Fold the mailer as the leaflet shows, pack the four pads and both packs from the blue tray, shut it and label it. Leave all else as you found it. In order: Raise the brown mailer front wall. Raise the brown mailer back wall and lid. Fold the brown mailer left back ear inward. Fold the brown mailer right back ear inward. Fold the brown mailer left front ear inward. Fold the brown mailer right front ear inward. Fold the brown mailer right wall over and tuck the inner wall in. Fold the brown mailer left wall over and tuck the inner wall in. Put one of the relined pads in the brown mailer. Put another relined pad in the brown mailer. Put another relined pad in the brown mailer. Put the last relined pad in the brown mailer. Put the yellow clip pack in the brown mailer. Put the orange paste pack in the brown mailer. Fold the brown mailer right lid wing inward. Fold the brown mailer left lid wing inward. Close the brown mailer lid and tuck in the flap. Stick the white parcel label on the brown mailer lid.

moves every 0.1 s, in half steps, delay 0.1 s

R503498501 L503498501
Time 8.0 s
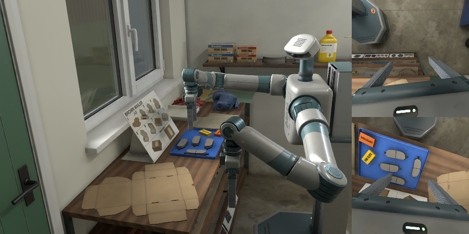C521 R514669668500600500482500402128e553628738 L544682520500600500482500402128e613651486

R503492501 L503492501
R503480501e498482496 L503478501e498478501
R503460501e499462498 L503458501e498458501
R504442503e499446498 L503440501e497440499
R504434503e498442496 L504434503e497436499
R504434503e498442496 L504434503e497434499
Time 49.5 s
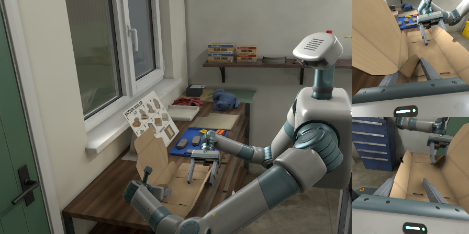C521 R516704580474540412405504530079e612709641 L475701565528549582595500468068e508664442

L500500500500500500490
L503500501500500500477
hold
hold
hold
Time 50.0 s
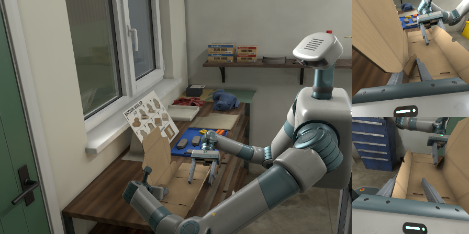C521 R516704580474540412405504530080e612709641 L475700565528549582595500468026e507664442

hold
hold
L503510501
L504524503
R510512511e492494506 L504540503
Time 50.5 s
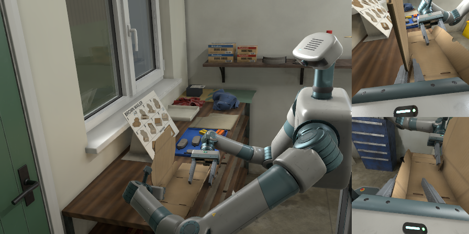C521 R516704580474540412405504530080e612709641 L475701565527549583595500469017e508664442

R517478532507500486500e490482525 L504548505
R528460564509500487500e500470547 L506544504
R539458597512502492500 L505532502
R548470616513502498500
R551486626512504501500 L506532499
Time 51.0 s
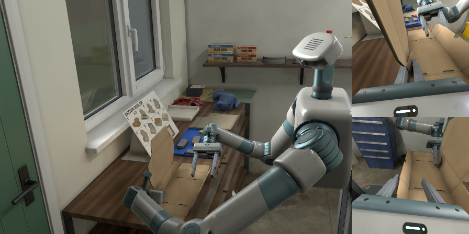C521 R521699590476545414405507531080e613705647 L474704566528547584595500468016e509667443

R541490629511502504500
R521492627510502502500e528460555
R480494611510502502500
R432496585
R394498561
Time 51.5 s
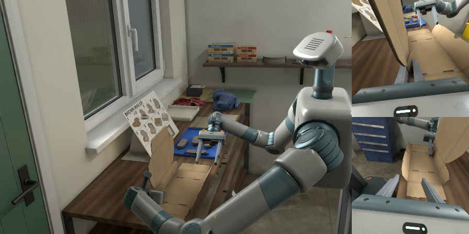C521 R525697615473551418406503533080e621697660 L475704566528547584595500468016e509668443

R372502547
R366504544
R365504542
R368504543
R365504542
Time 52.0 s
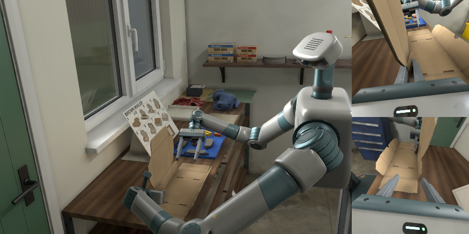C521 R500697626474551418405504532080e599689660 L474704566528546584595499468016e509668444

R368504538
R367506532
R388510502
R423514450
R471518416
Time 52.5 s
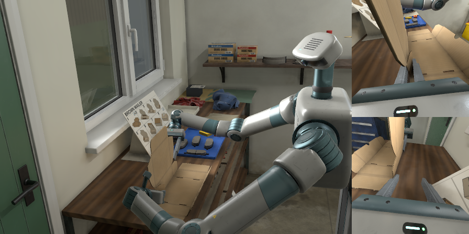C521 R475699632474550418405504532080e572673655 L474704566528546584595499468016e509668443

R522514416
R556510436
R573504448
R566502442
R548500429
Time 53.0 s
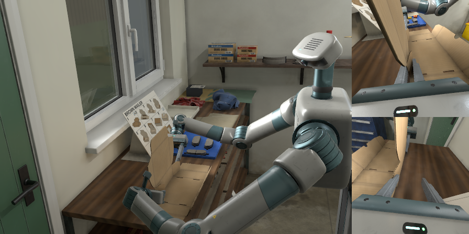C521 R480701618473552419406503534080e578683652 L474704566528546584595499468016e509668443

R527502416
R504502410
R494502408
R493500406
R499498419
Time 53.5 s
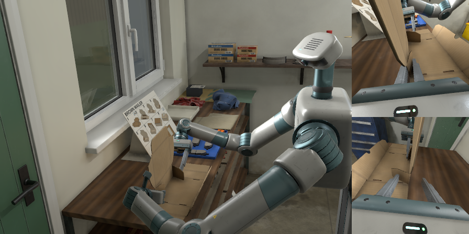C521 R484701601473552419406503533080e583691647 L475704566528546584595500468016e509668443

R501500446
hold
hold
hold
hold
hold
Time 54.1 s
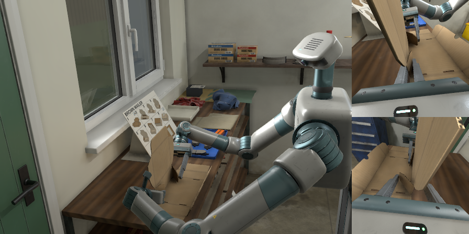C521 R484701592473552419406503533080e582694643 L475704566528546584595499468016e509668444

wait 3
R498500501500500500460 L505532496493500503540
R498500501500500500460 L505532496493500503540
R498500501500500500460 L505532496493500503540
L505532497493500503535
hold
hold
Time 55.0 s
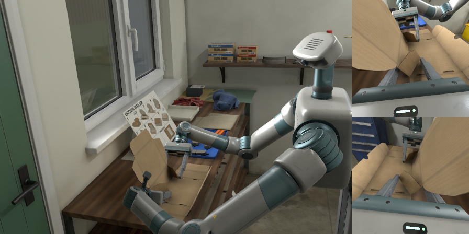C521 R484701592473551419406503533080e582694643 L474704566529546584595498469081e509668443

R502500499500500500490
R502500499500500500471
hold
hold
hold
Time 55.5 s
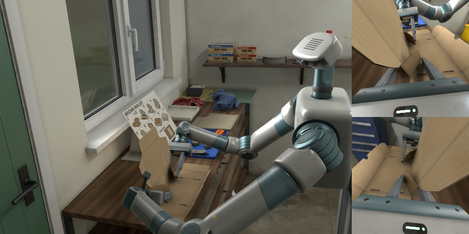C521 R484701592473551418406503533031e582694643 L475705566529546584595497468081e509668444

hold
R499508498
R501522497
R500536496 L501514488
R500544496 L495484467
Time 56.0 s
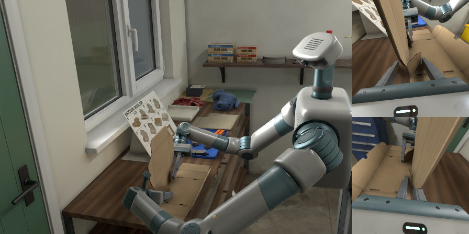C521 R484703592473551418406503533017e582694643 L475705566529547584595497469081e509668444

R501542497 L487464435
L476458403
R505532497 L478464378
L492480367e532470405
L513486363
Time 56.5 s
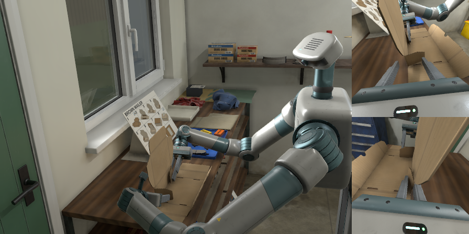C521 R483705592473549417406503533017e583695642 L472699549527549583595500469081e510663434

L532488367
L558490380
L587492403
L612498429
L627502446
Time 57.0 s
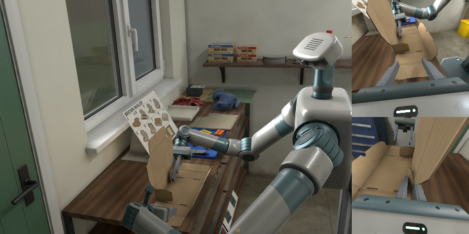C521 R483705592473548417406503533017e583695642 L482697525527550583595500469081e522658411

L635502454
L636504456
L638504459
L637506466
L620508496e544468457
